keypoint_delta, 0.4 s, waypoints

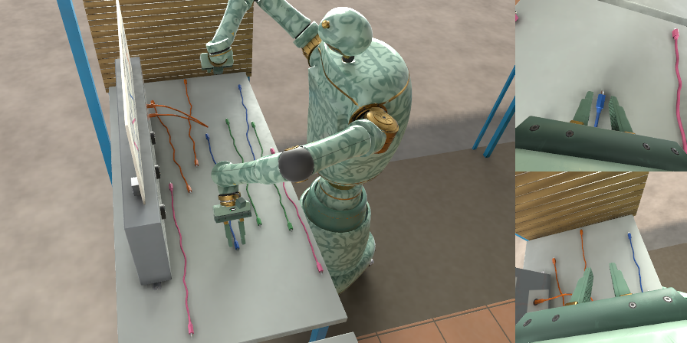R -131 919 1438, -15 76 63, 97 -1 24, 31. L -27 1133 807, 17 77 -62, -97 1 -26, 30. Base. Camera 1157, 2 71 70, 100 -3 0

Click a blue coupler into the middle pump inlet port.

R500500500 L500508500500501500500501500 B500500500
